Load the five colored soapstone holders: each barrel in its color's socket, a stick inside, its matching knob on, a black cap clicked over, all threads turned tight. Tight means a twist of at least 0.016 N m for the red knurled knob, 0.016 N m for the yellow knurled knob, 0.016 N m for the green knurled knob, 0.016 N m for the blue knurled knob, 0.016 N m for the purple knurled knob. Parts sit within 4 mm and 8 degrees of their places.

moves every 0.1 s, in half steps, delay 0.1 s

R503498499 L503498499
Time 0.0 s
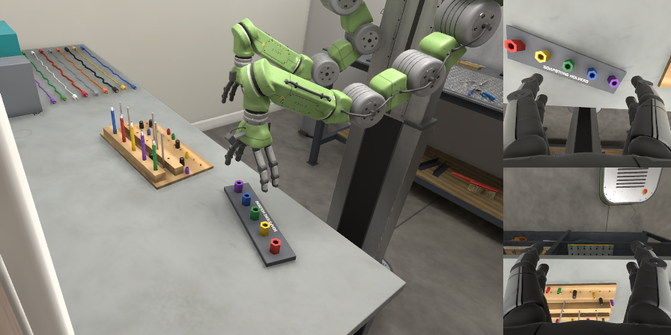C533 R500634558500600500566500425126t518426647i518574647m482574647r482426647e572599569 L510634451500600500434500575126t518574647i518426647m482426647r482574647e580591475

R503492499 L503492499
R502478501e498482499 L504478500e498480499
R504464502e498466499 L504464502e500464500
R504456502e500458500 L504456502e498456499
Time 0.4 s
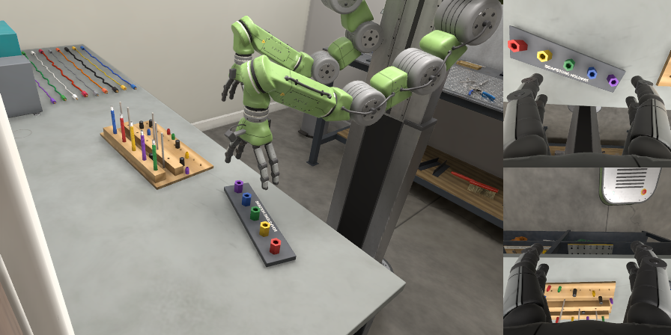C533 R500630557500600500566500425126t518426647i518574647m482574647r482426647e571597569 L510631451500600500434500575126t518574647i518426647m482426647r482574647e580590475

R504460500e500462500 L504460500e500460500
R503470499e498472499 L504470500e500468500
hold
hold
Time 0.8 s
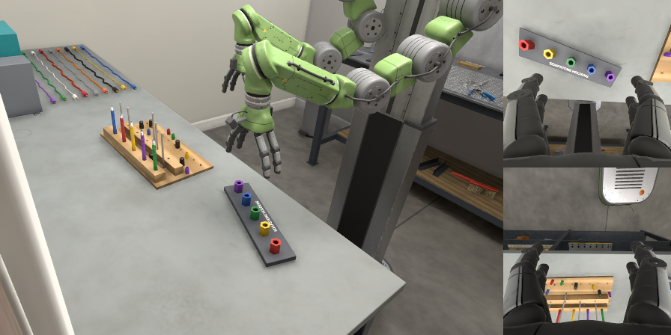C533 R500623558500600500566500425126t518426647i518574647m482574647r482426647e572588569 L510623451500600500434500575126t518574647i518426647m482426647r482574647e580581475

hold
hold
hold
B502499502
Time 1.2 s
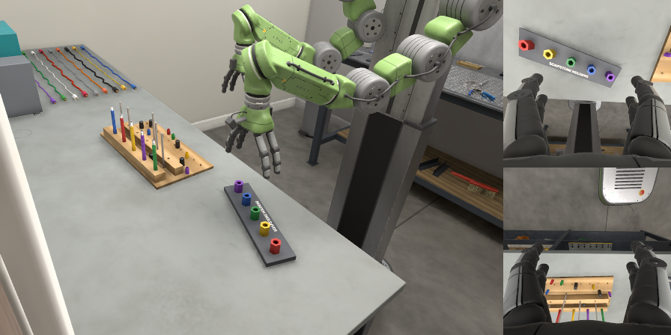C533 R500623557500600500566500425126t518426647i518574647m482574647r482426647e572588569 L510624451500600500434500575126t518574647i518426647m482426647r482574647e580581475

B509495509
B522489520
B533484530
B539481535
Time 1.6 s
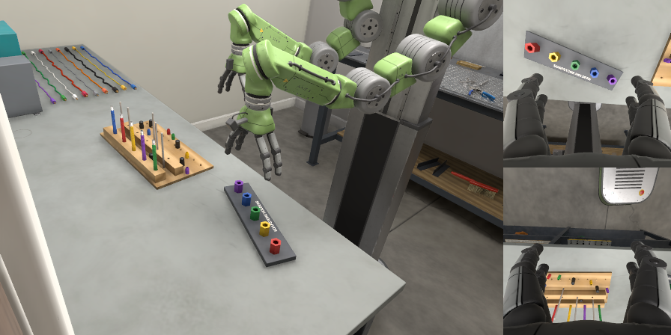C533 R497623553499600499568500426126t518426647i518574647m482574647r482426647e566588566 L510623448500600500432500573126t518574647i518426647m482426647r482574647e578581473

B537481533
B530485527
B517491516
hold
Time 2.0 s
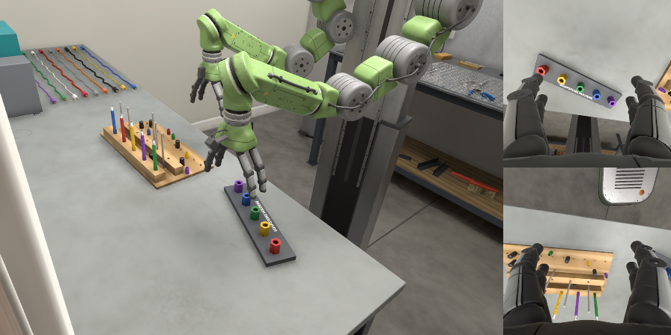C533 R475625533501600500575499434126t518426647i518574647m482574647r482426647e547588556 L498625429501600500425501566126t518574647i518426647m482426647r482574647e568581464

hold
hold
hold
hold
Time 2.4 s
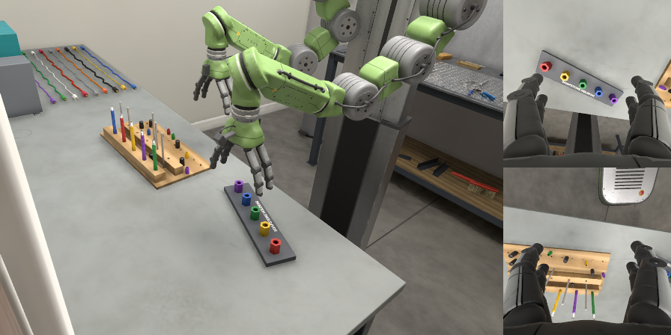C533 R479623535500600500575500434126t518426647i518574647m482574647r482426647e547588555 L503623431499600500425500566126t518574647i518426647m482426647r482574647e568582464

hold
hold
hold
hold
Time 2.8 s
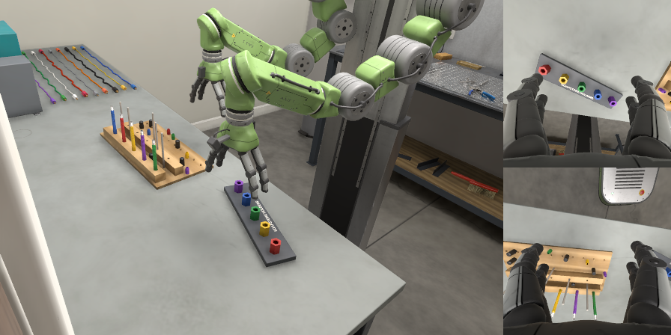C533 R476624533501600500575500434126t518426647i518574647m482574647r482426647e546588555 L500624430501600500425500566126t518574647i518426647m482426647r482574647e567581463

L509494504
R498498499t500505500i500495500m500495500r500505500 L507496500
R482500495499504502500t500510500i500490500m500490500r500510500 L509500497
R460498492497508505500t500512500i500489500m500489500r500511500e470502491 L518502491
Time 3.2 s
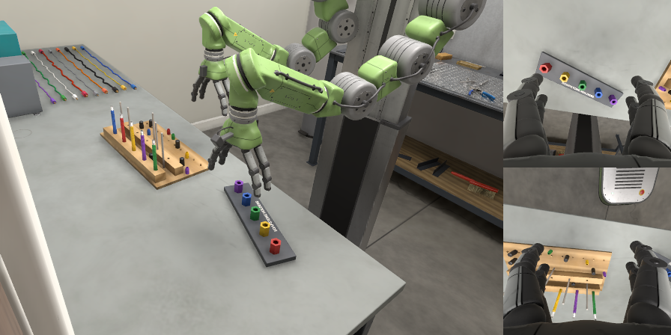C533 R477623534500600500575500434126t518429647i518571647m482571647r482429647e546588555 L502623430500600500425500566126t518574647i518426647m482426647r482574647e568581463

R435496490492512509500t500510500i500489500m500489500r500511500e456498490 L531500487e510506500
R417494487489516512500t500507500i500489500m500489500r500511500e441504487 L546498483e525520495
R408492486488518514500t500505500i500489500m500489500r500511500 L558500482e532524495
R402492484487518515500t500505500i500489500m500489500r500511500 L567498476
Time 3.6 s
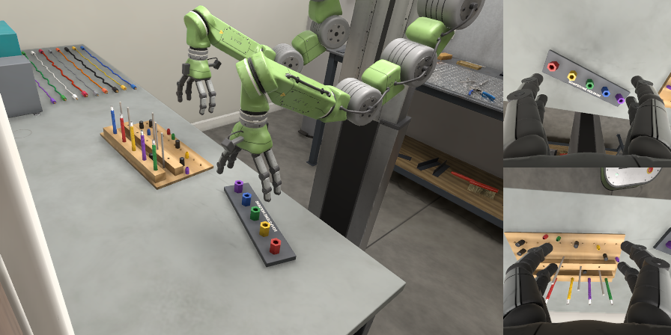C533 R460623531494600494568500427099t518442647i518557647m482557647r482443647e536589553 L509624427500600500425500566126t518574647i518426647m482426647r482574647e572584463

R399490485489520517500t500506500i500489500m500489500r500511500 L575498471
R397492484489520517500t500507500i500489500m500489500r500511500 L583500470
R397492484489520517500t500508500i500489500m500489500r500511500 L588500466
R400492483490520518500t500509500i500489500m500489500r500511500 L592500464
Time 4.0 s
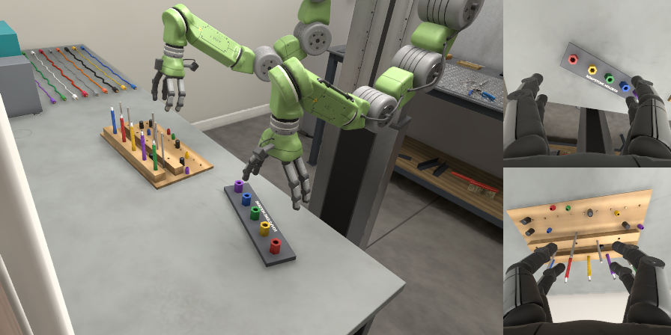C533 R440622528484598488558500419081t518448647i518545647m482545647r482455647e520591550 L523624421499600500425500566126t518574647i518426647m482426647r482574647e583588463

R402492484489520519500t500509500i500488500m500488500r500512500 L598500462
R407494483490518518500t500509500i500488500m500488500r500512500 L603500461
R414498485493518517500t500509500i500487500m500487500r500513500 L603500461
R422502486493516517500t500512500i500487500m500487500r500513500 L602500460
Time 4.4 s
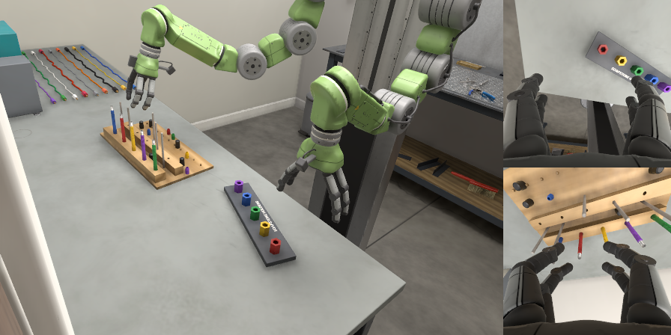C533 R415621524470594485545500410054t518460647i518530647m482530647r482470647e507590548 L546624412499600500425500566126t518574647i518426647m482426647r482574647e595589463

R436506488494512515500t500512499i500494499m500494499r500506499 L603500459
R457510492496510509500t500513499i500494499m500494499r500506499 L602500460
R479514495498506506500t500507499i500498499m500498499r500502499 L598500462
R496512499t500505499i500488497m500488497r500512497 L591500465
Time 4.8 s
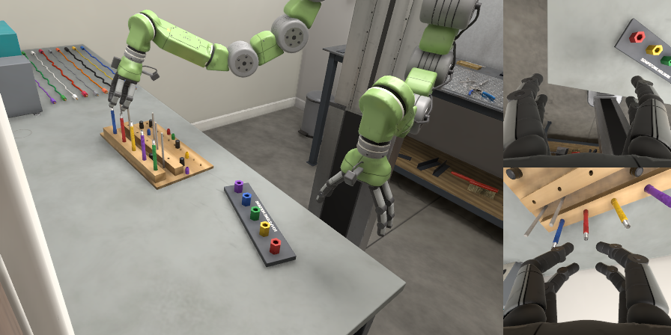C533 R403623522462591485537500407032t518473646i518521646m482521646r482479646e500588546 L565624405499600500425500566126t518574647i518426647m482426647r482574647e606589464

Rt500501500i500499500m500499500r500501500 L585500468
Rt500503501 L578500471
R502498501t500503501 L571500473
Rt500502500i500501500m500501500r500499500 L562500477
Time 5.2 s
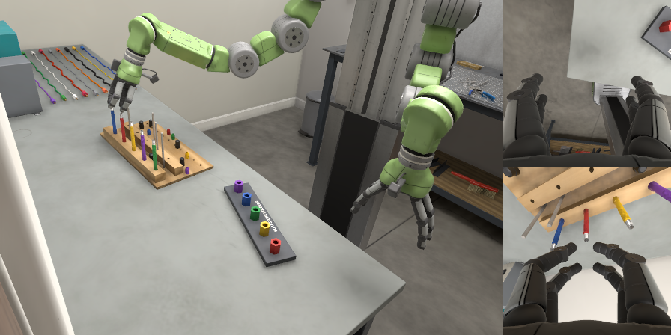C533 R402624521461591485536500407024t518478647i518518646m482518646r482482646e500588546 L585624397500600500425500566126t518574647i518426647m482426647r482574647e613586465

Rt500509496i500486495m500486495r500514495 L551500482
Rt500502500i500500501m500500501r500500501 L539498485
Rt500504499i500496499m500496499r500504499 L527498492
Rt500497502i500508503m500508503r500492503 L515498496
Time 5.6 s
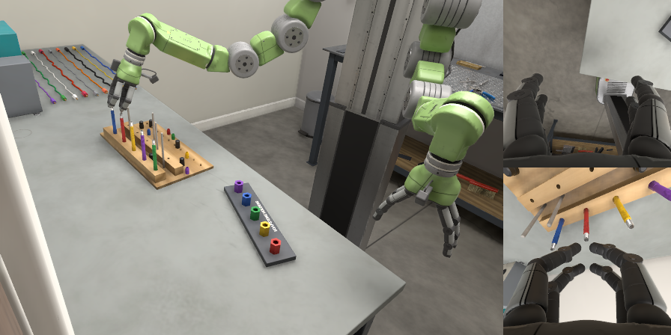C533 R402625521461591485536500407013t518484645i518513645m482513645r482487645e500588546 L595624393500600500425500566126t518574647i518426647m482426647r482574647e616581464

Ri500505501m500505501r500495501
hold
L502500501
hold
hold
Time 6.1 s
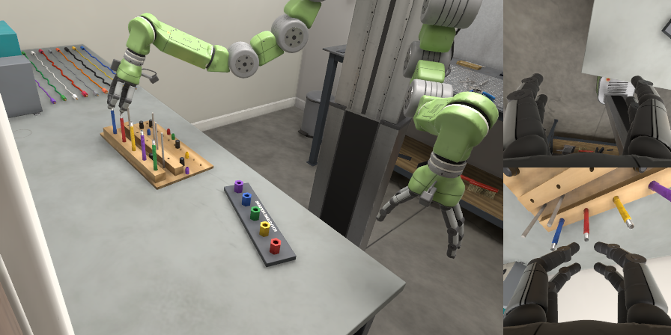C533 R402625521461591485536500407021t518482646i518519646m482519646r482481646e500588546 L596624392500600500425500566126t518574647i518426647m482426647r482574647e617581464

hold
R503496502 L503498502
hold
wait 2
R500506500
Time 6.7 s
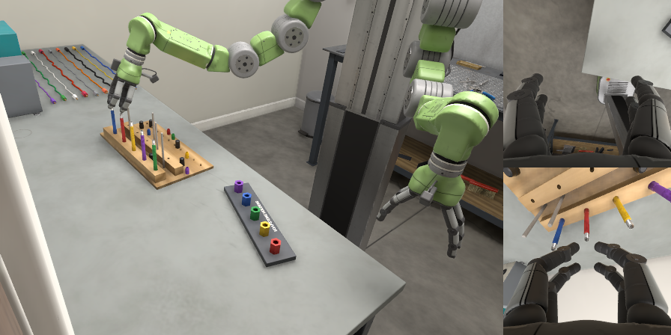C533 R402624521461591485536500407021t518481646i518519646m482519646r482481646e500588546 L596624392500600500425500566126t518574647i518426647m482426647r482574647e617581464

R498514499
R500522500
R500528500
R502532501
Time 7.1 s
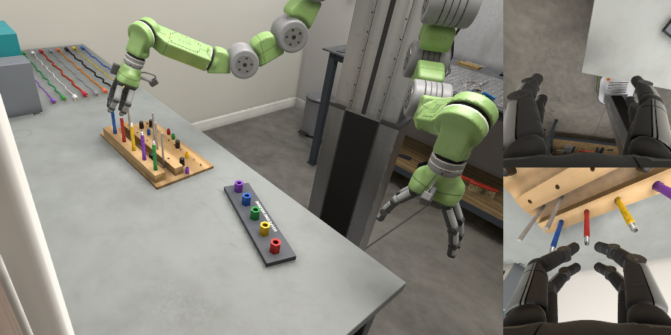C533 R401628521461591485536500407021t518481646i518519646m482519646r482481646e500589546 L596624392500600500425500566126t518574647i518426647m482426647r482574647e617581464

R502528501t500503500i500498500m500498500r500502500
R503520502t500505500i500495500m500495500r500505500
R504514501
Rt500505500i500495500m500495500r500505500
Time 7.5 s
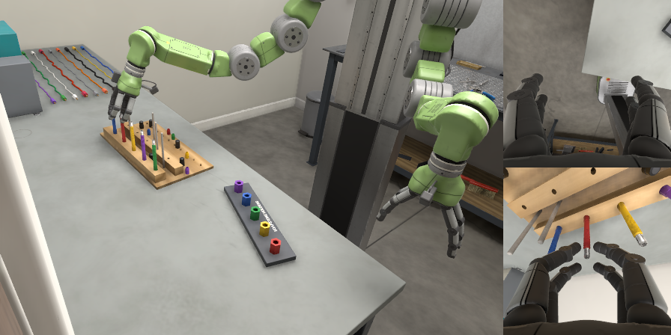C533 R401634521461591485536500407015t518485646i518516646m482516646r482484646e501590546 L596624392500600500425500566126t518574647i518426647m482426647r482574647e617581464

R502500501t500505500i500495500m500495500r500505500
Rt500505500i500495500m500495500r500505500
Rt500505500i500498500m500495500r500505500
Rt500499500i500500499m500495500r500505500
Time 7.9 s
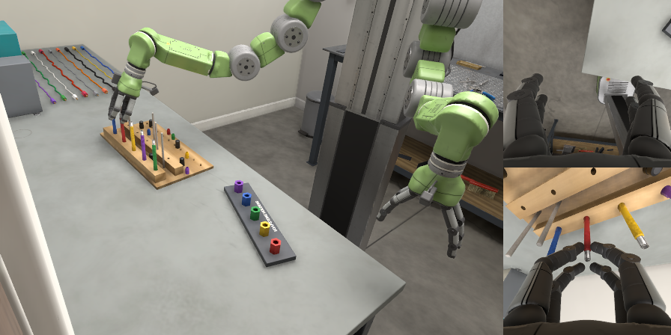C533 R401635521461591485536500407007t518489647i518513647m482511647r482489647e501591546 L596624392500600500425500566126t518574647i518426647m482426647r482574647e617581464

Ri500500499m500495500r500505500
Rt500501499i500498499m500497500r500503500
Rt500507498i500493498m500496498r500504498
hold
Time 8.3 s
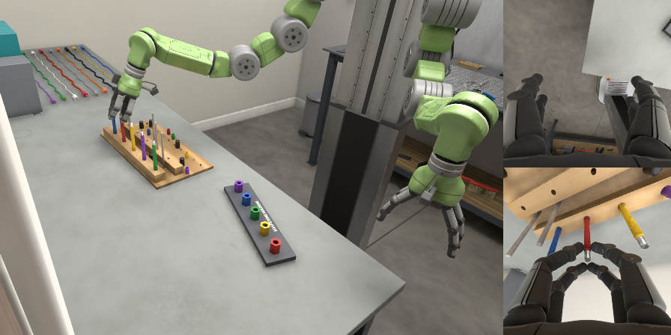C533 R401635521461591485536500407008t518489647i518513647m482507647r482493647e501591546 L596624392500600500425500566126t518574647i518426647m482426647r482574647e617581464

Ri500493498
hold
Ri500492497m500496498r500504498
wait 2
Ri500492497
Ri500491497
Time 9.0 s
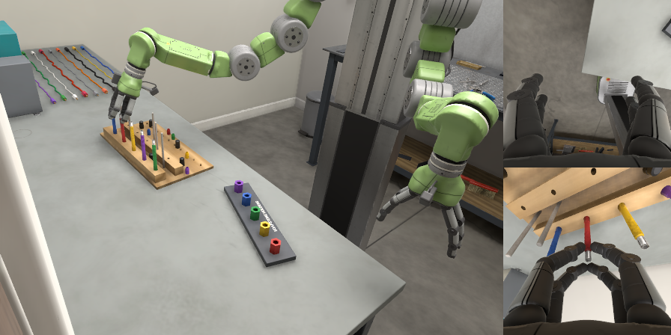C533 R401635521461591485536500407006t518491647i518513647m482506646r482494646e501591546 L596624392500600500425500566126t518574647i518426647m482426647r482574647e617581464

Rt500505498m500495498r500505498
hold
Rt500506498
R503488499
R503472499
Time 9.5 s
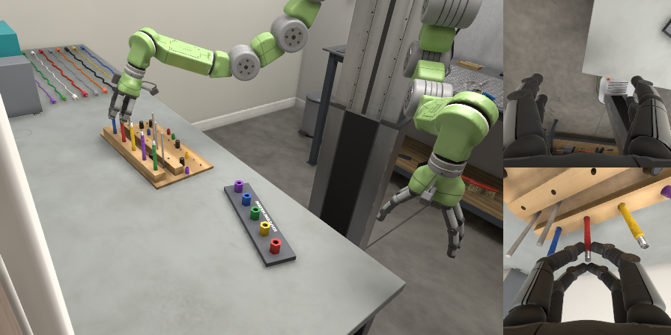C533 R401635521461591485536500407005t518491647i518512647m482506646r482494646e501591546 L596624392500600500425500566126t518574647i518426647m482426647r482574647e617581464

R502448501
R503426502
R503412502
R503406499t500506497i500490496m500494497r500506497
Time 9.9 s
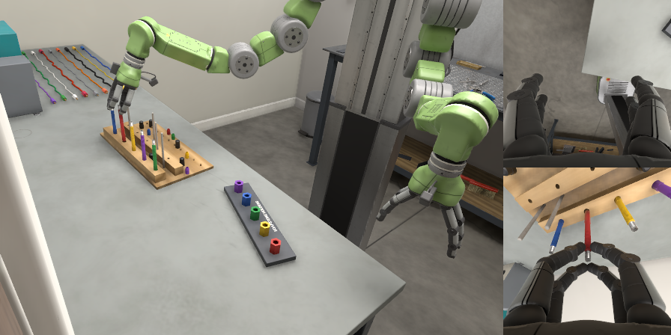C533 R401627521460591485536500407005t518491647i518512647m482506646r482494646e500588546 L596624392500600500425500566126t518574647i518426647m482426647r482574647e617581464

R509406494t500507496i500489495m500493496r500508496
R519410486500502500500t500508496i500487495m500491496r500509496
R535424470m500491496r500509496
R554442452500504500500t500508497
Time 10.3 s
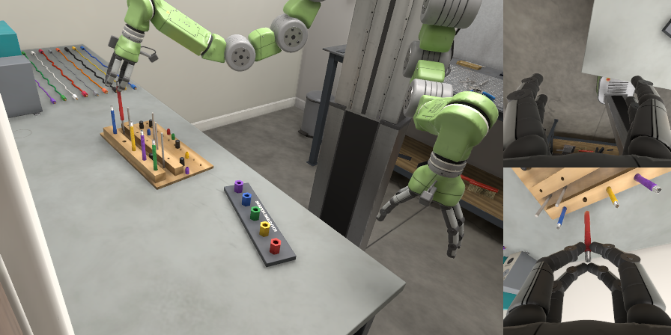C533 R403605520460590485536500407004t518491646i518512646m482506645r482494645e496582544 L596624392500600500425500566126t518574647i518426647m482426647r482574647e617581464

R570464439i500488495
R579482430498504499500
R582498430499506497500
R583506428501506498500
